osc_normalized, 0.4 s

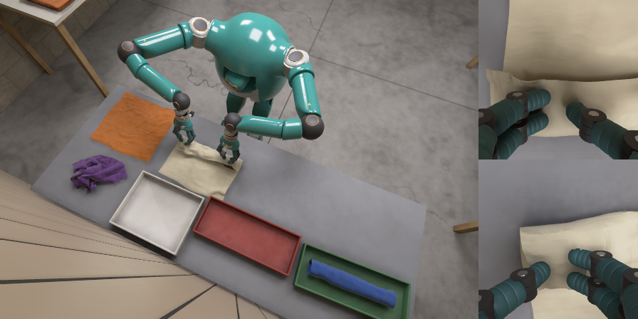R 492 -137 55, 26 0 -97, 0 100 0, 14, tips 0 -16 146, 12 17 147, -12 15 147. L 492 93 55, 25 0 -97, -2 -100 0, 14, tips 0 15 145, 12 -15 147, -12 -16 147. Base. Camera 929 320 1116, -39 -15 -91, -40 91 2

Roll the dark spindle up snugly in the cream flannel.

[0.051, 0.002, 0.006, 0.000, 0.000, 0.000, 0.76, 0.000, 0.000, 0.000, 0.000, -0.015, -0.004, 0.000, 0.000, 0.000, 0.044, -0.002, 0.006, 0.000, 0.000, 0.000, 0.74, 0.000, 0.000, 0.000, 0.000, 0.000, 0.000, 0.000, 0.008, -0.002, 0.000, 0.000, 0.000]
